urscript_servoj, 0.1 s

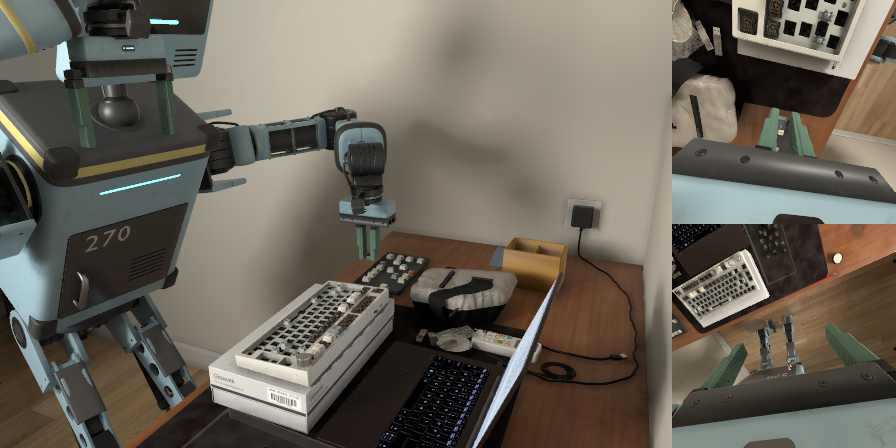R joints 157 32 -78 95 -53 115 -105, 400 -149 1216, 1 0 -100, 0 -100 0, 110. L joints 132 69 -103 118 -89 87 -33, 447 349 888, 1 2 -100, -99 -16 -2, 16. Torso joints 362. Base. Camera 1073 -561 1319, -59 75 -31, 79 61 -2
servoj([2.7423, 0.5611, -1.3644, 1.6622, -0.9261, 2.0092, -1.8328]) # right
rq_move(0) # right
servoj([2.2966, 1.2051, -1.7932, 2.0511, -1.5489, 1.5101, -0.5749]) # left
rq_move(218) # left
set_torso([0.362])
set_base([0.000, 0.000, 0.0000])

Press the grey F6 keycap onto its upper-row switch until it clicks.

servoj([2.7432, 0.5613, -1.3636, 1.6620, -0.9254, 2.0097, -1.8324]) # right
servoj([2.2813, 1.0225, -1.7592, 1.9554, -1.4634, 1.5276, -0.8255]) # left
rq_move(223) # left
set_base([0.000, 0.000, -0.0002])
